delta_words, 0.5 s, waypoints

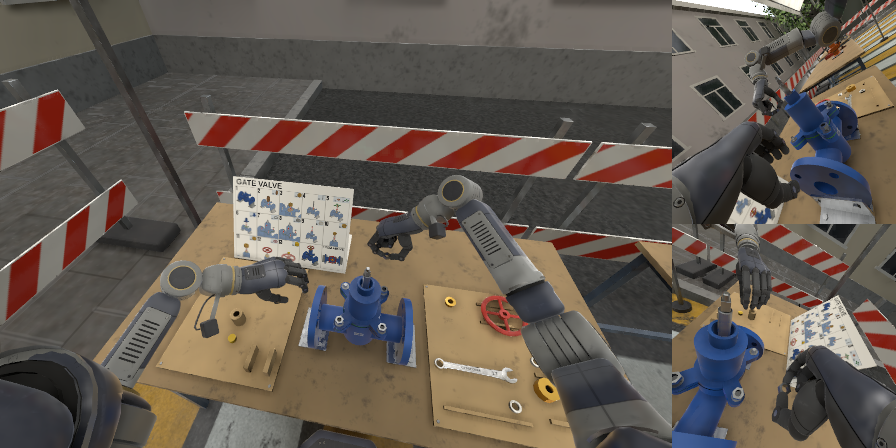R 129 526 408, -7 98 -18, -92 1 38, 5, tips 17 32 106, 18 60 108, 7 45 63, -10 43 56, -22 42 51. L -101 547 318, 43 89 15, -84 45 -30, 40, tips 15 -19 124, 21 -74 125, 4 -74 125, -12 -75 122, -28 -77 109. Base. Camera 1490, 0 70 71, 100 0 0

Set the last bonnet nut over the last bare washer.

R left 97 down 35 near 29 ccw 27 close 5t500511495i503488493m500500501r500500500l500500500 L left 1 open 1t500500499i500500500m500500500r500500500l500500500 B500500500
